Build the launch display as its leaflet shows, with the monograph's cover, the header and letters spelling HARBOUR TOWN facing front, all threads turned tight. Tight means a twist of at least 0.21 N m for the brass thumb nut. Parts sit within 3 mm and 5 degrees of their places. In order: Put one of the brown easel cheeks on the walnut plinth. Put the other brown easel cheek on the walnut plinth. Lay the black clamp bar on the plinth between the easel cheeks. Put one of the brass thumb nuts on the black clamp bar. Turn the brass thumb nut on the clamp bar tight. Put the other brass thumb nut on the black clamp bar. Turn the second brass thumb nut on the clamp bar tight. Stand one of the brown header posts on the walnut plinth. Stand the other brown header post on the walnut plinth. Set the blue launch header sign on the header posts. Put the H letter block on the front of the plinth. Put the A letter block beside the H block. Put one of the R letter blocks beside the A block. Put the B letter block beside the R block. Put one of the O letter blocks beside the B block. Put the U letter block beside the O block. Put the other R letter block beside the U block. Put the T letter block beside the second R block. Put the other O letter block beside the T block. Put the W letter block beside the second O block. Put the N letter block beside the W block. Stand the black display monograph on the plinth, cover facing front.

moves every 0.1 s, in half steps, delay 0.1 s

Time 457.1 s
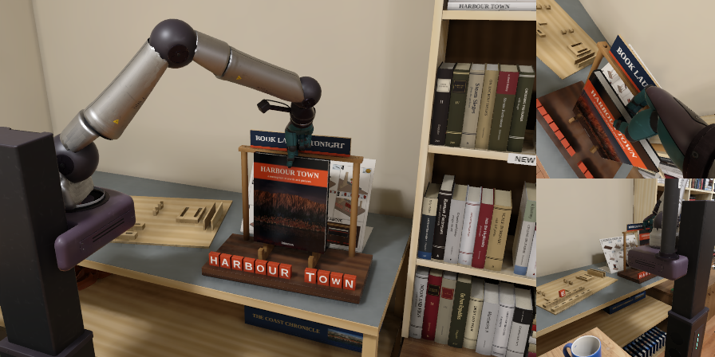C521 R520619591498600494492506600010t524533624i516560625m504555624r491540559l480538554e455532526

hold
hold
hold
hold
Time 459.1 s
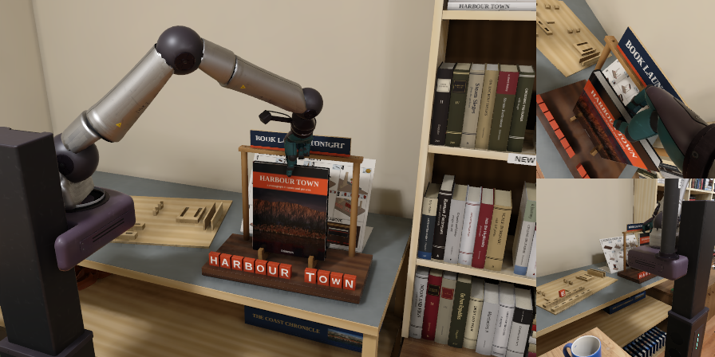C521 R519625591498600495486505599010t524533624i516560625m504555624r491540559l480538554e458535526

R496504498
hold
hold
R496504498t499533484i504479492m501486492l499500500
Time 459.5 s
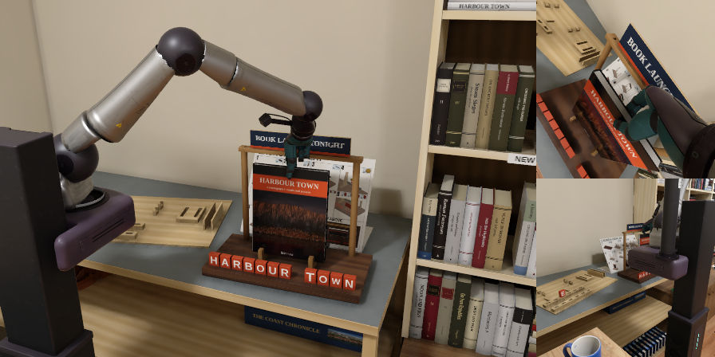C521 R519627591498600495486504599010t524533624i516560625m504555624r491540559l480538554e459536526

Rt498515495i501491497m501494497l499500500
Rt500499500i500501500m501501500l501500500
Rt499497500i499503500m502504501l501500500
Rt499496500i499504500m500505500
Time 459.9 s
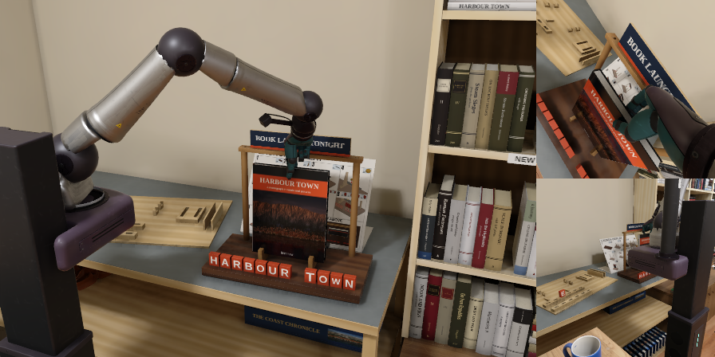C521 R519627591498600495486504599012t525531624i515562625m503556624r491540559l479538554e459536526

Rt495487500i500514499m500517500r500500502l500500502
Rt493485500i505519499m502521500r500500504l500500503
Rt493489501i509518499m502515501r500499504
Ri509512499
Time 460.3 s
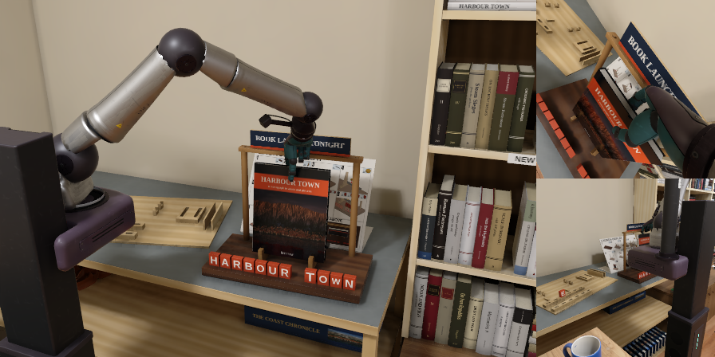C521 R519628591498600495486505599043t519519624i517579625m504574625r491540561l479538556e459536526

Rt497500500i506505499m502500500r500500502l500500501
Ri506500500m501500500l500500501
Ri504497500m502499500r499500502
Ri503495501l500501501
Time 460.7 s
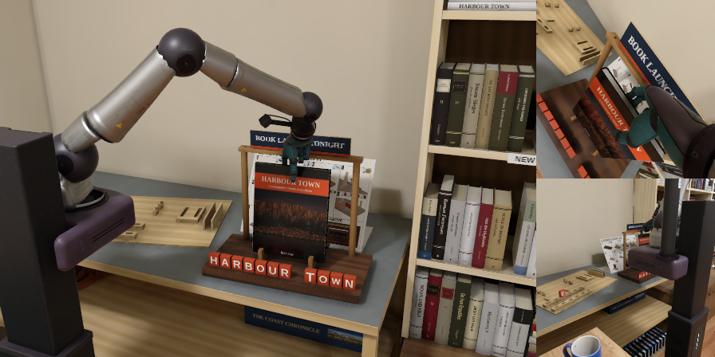C521 R519628591498600495487505599050t516517624i527587624m505577625r491540564l479538558e459536526

R496498500503504499500i500494501m501500500r500500502
R496498500505508498500i500494501r500501501l500501501
R496498500510512498500i499494500r500501501
R496498498510514498500i499494500l500500501
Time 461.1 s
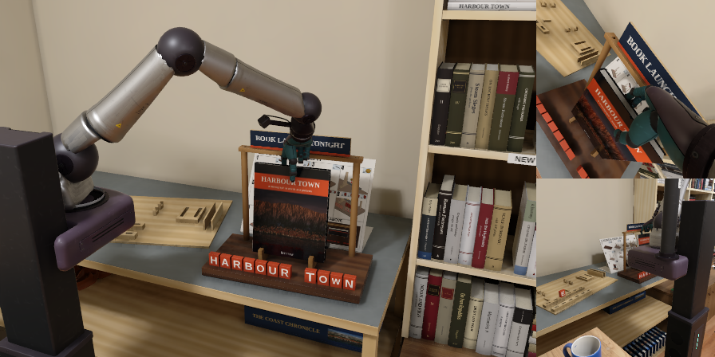C521 R519628591498600497489503599047t515517624i528582625m507577625r490540566l479539559e459536526

R496498500512516499500i498495500
R496498500510516498500i498496500
R495498502512516497500i498497500
R495498502512516497500i497498500
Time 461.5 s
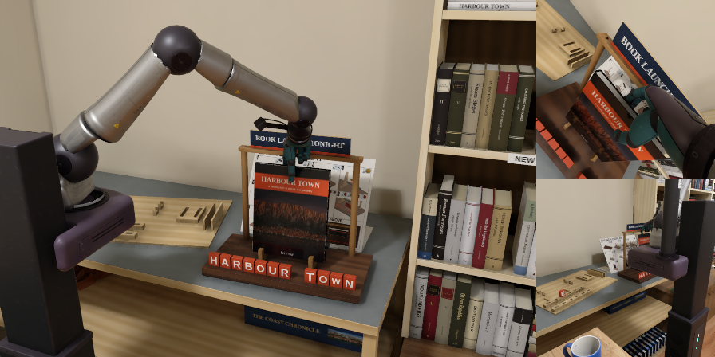C521 R519628592499600503498497600045t515517624i526578625m507577625r490540566l478539560e458535523

R496498500512516497500i497498500
R496498500510516498500i497499500
R494498499510516498500
R495498502512516497500
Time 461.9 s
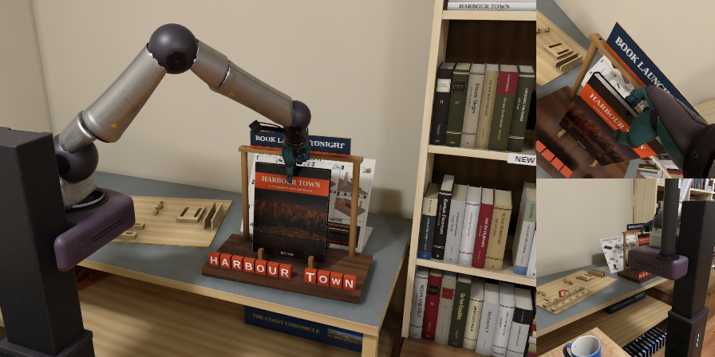C521 R519628593501600510508490599045t515517624i523578625m507577625r490540566l478539560e456534519

R493498501512516497500
R495498502512516497500
R496498500512516497500i501499500
R495500502512516497500
